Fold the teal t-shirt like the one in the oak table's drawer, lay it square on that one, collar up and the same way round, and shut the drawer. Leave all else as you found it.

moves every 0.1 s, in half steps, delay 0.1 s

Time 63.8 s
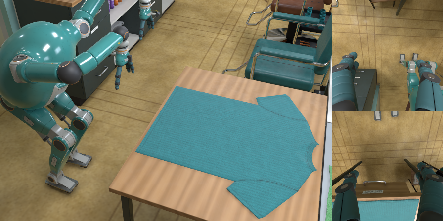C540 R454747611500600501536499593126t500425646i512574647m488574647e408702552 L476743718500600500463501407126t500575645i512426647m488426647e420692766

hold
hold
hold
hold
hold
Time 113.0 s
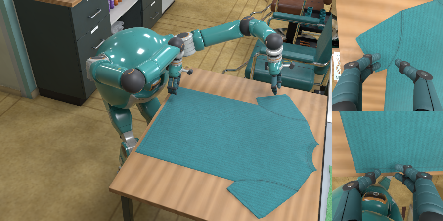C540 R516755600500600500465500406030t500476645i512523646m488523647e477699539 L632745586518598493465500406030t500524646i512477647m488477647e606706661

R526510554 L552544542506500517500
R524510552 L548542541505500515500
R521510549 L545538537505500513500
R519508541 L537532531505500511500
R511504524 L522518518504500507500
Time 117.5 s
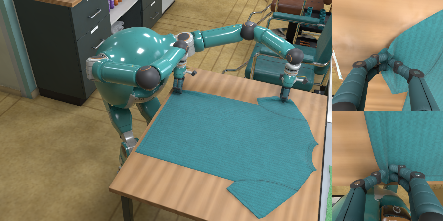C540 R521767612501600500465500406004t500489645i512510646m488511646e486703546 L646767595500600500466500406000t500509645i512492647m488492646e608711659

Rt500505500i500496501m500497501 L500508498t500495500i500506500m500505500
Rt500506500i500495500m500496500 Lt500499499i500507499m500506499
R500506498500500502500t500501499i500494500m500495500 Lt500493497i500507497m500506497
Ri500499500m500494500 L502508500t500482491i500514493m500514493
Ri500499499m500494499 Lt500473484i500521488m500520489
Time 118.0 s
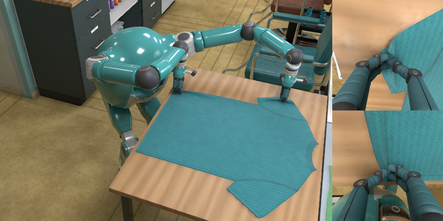C540 R521767612500600500465500406000t500491647i512507648m488508647e486703546 L646766595501600500466500406000t500508646i512495648m488495647e608711658

Rt500503499i500497499m500498499 Lt500471482i500523487m500522488
Rt500513494i500490496m500492496
Rt500523488i500483492m500484492 L500506500
Rt500529482i500478488m500479488
Rt500528483
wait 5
R500500500502500500500 L500490500500500498500
R500494500 L500476498
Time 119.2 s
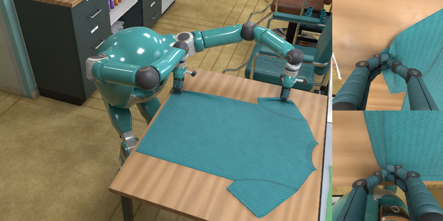C540 R521767612500600500465500406000t500492645i512504646m488504646e486703545 L646766595500600500466500406000t500507646i512496647m488495647e608711658

R500490498504500499500 L499464496498500498500
R499486496 L497460495497500497500
R497486497504500499500 L496458493
R497486497504500499500 L495458489500500498500
R497486495504500499500 L492458483497500497500
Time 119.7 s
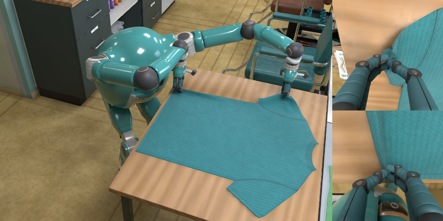C540 R520764611501600503465503406000t500492645i512504646m488504646e484703544 L646757594503600498466499406000t500507646i512496647m488495647e607709658

R496484493503500497500 L491458479497500497500
R496484491503500497500 L491456477497500497500
R495486489504500499500 L488456474497500497500
R495486487504500499500 L487458470499500496500
R495486487504500499500 L486460466499500496500
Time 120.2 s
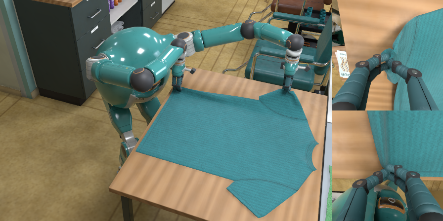C540 R519760609503600507465507406000t500492645i512504646m488504646e480703540 L643745588506600496466498406000t500507646i512496647m488495647e607706654

R495486485506500499500 L485460458497500497500
R492486483506500499500 L482464457497500495500
R492488481504500499500 L481466453497500495500
R492490481504500499500 L481468451497500497500
R493490479505500497500 L478472447497500497500
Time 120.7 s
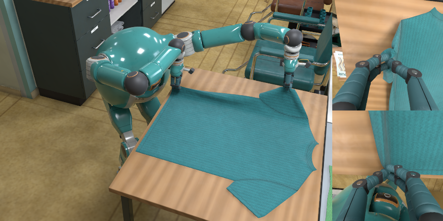C540 R518756605504599511466512407000t500492645i512504646m488504646e475703535 L639735577510599494466497406000t500507646i512496647m488495647e605703644

R493492477 L477476444497500495500
R491492477504500499500 L476480440497500495500
R491494479504500499500 L477484444497500497500
R495498487504500499500 L486492466
L495498489498500498500
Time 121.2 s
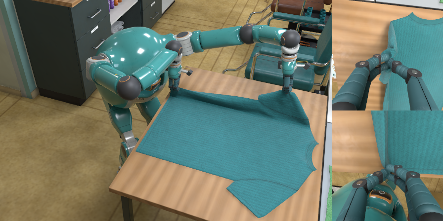C540 R515754599506599515466516408000t500492645i512504646m488504646e468705530 L633728561514599491465496406000t500507646i512496647m488495647e601700630

hold
L502500502
hold
hold
hold
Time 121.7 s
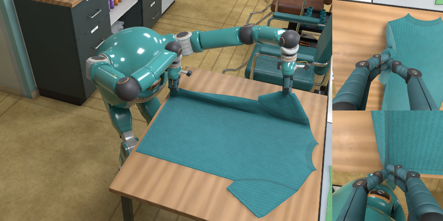C540 R515754599506598516466517408000t500492645i512504646m488504646e467705529 L633728560514598490465495406000t500507646i512496647m488495647e600700629

hold
hold
hold
hold
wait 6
R495498489502500500500 L488498474500500498500e489490478
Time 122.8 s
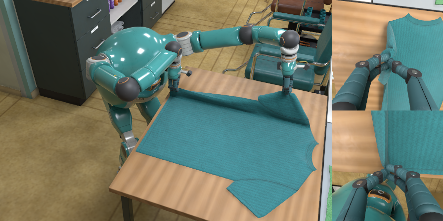C540 R515754599506598516466517408000t500492645i512504646m488504646e467705529 L633728560514598490465495406000t500507646i512496647m488495647e601700629

R491498479504500499500 L478496446499500496500
R488498474505500497500 L473498432497500495500
R489500476505500497500 L476504436
R491502475504500499500 L476508440497500497500
R492504475504500499500 L476512440497500495500
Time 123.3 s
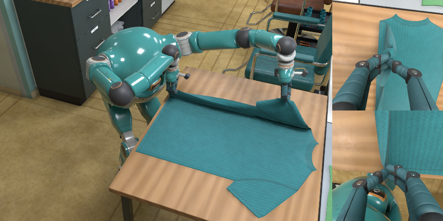C540 R513754593507598521466522409000t500492645i512504646m488504646e460709525 L626728543517598488465495406000t500507646i512496647m488495647e593699616

R491506477504500499500 L476518440497500495500
R491508477505500497500 L477522442497500495500
R491508479 L478526446495500495500
R492508481504500499500 L481528449495500495500
R494510481506500499500 L483532452
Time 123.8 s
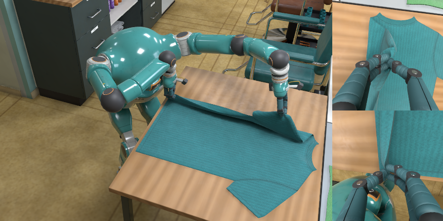C540 R510755587509596525466526410000t500492645i512504646m488504646e452713521 L620735528522596485465493407000t500507646i512496647m488495647e586701604

R494512483 L482534455497502497500
R494512483504500499500 L483538461497502495500
R495512487504500499500 L486538466497500495500
R495514489503500497500 L489540468497500497500
R495514489503500497500 L487542470497500497500
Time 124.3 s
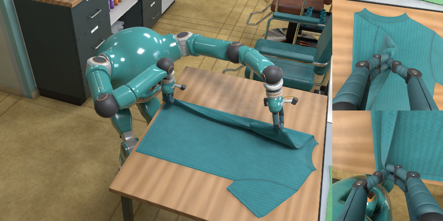C540 R509758583510595528467530411000t500492645i512504646m488504646e448717519 L617744518525595483464493407000t500507646i512496647m488495647e582705598

R496514491506500499500e480510494 L491542475497500497500
R496512493 L492540481497500497500
R497512495504500499500 L495540485497500497500
R497514495504500499500 L495540487497500497500
R497514495503500497500 L495540489497500497500
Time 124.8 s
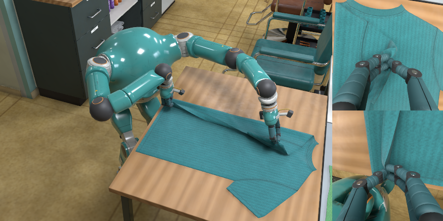C540 R508762581512594533467535412000t500492645i512504646m488504646e443720517 L614755512528594480464491407000t500507646i512496647m488495647e581711595

R499512496 L496538493
R500512498502500500500 L499536496498500498500
R500512500504500499500 L500532498497500497500
L500520500
hold
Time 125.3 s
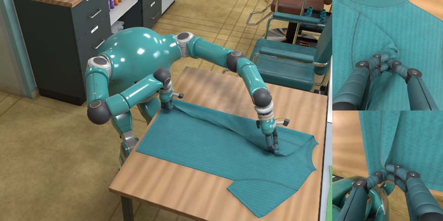C540 R508765580513593535468538413000t500492645i512504646m488504646e440724517 L614764510531593478464490407000t500507646i512496647m488495647e583716596

hold
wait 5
R500496498t500523486i500482490m500484491 L500502498t500476485i500518490m500518490
R499492496t500508494i500497496m500497496 L499496496t500492494i500504496m500504496
R499492494t500490499i500513500m500513500 L499496494t500511499i500487499m500487499
R498494492t500483501i500518501m500519501 L498496492t500518500i500481500m500482500
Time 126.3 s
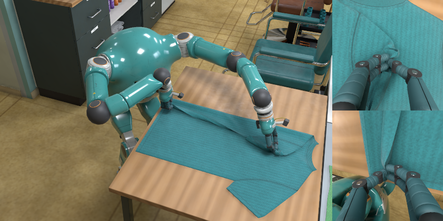C540 R508764580513593535468538413000t500492645i512505646m488505646e440723517 L613764510531593478464490407000t500507645i512495646m488495646e583716596

R498496492t500481502i500519502m500519502 L496496493t500520501i500480501m500480501
R499496494t500490501i500511501m500510501 L496494493t500511501i500489501m500484501
R499496494t500497500i500504500 L497494495t500503500i500497500m500489500
R496494493 L499494494m500495500
R496494493 L498494492t500499500m500502500
